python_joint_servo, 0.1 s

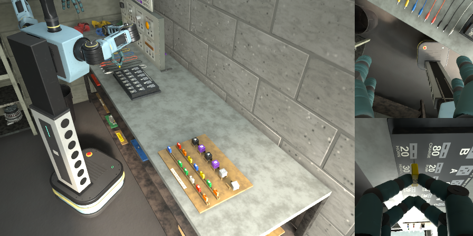R joints 94 7 -106 82 100 -102 102, 416 -55 960, -18 -42 -89, 88 -46 4, 1, tips 19 -7 130, 19 10 131, -19 4 130, -19 -4 130. L joints 153 53 -121 98 -52 107 -49, 402 272 1261, 0 0 -100, 0 -100 0, 112, tips 19 66 131, 19 -66 131, -19 -66 131, -19 66 131. Torso joints 731. Base. Camera -777 -1250 1828, 66 41 -63, 53 -85 1
right.servo_j([1.640, 0.114, -1.846, 1.430, 1.740, -1.788, 1.785])
right.gripper.move(0.001)
right.move_thumb(0.019, -0.007, 0.130)
right.move_index(0.019, 0.010, 0.131)
right.move_middle(-0.019, 0.004, 0.130)
right.move_ring(-0.019, -0.004, 0.130)
left.servo_j([2.673, 0.920, -2.118, 1.713, -0.911, 1.866, -0.859])
left.gripper.move(0.112)
left.move_thumb(0.019, 0.066, 0.131)
left.move_index(0.019, -0.066, 0.131)
left.move_middle(-0.019, -0.066, 0.131)
left.move_ring(-0.019, 0.066, 0.131)
torso.move(0.731)
base.move(0.000, 0.000, 0.000)

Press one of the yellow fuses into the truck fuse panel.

right.servo_j([1.633, 0.103, -1.847, 1.418, 1.734, -1.779, 1.784])
right.gripper.move(0.000)
right.move_thumb(0.019, 0.022, 0.110)
right.move_index(0.019, -0.034, 0.093)
right.move_middle(-0.019, -0.034, 0.093)
right.move_ring(-0.019, 0.034, 0.093)
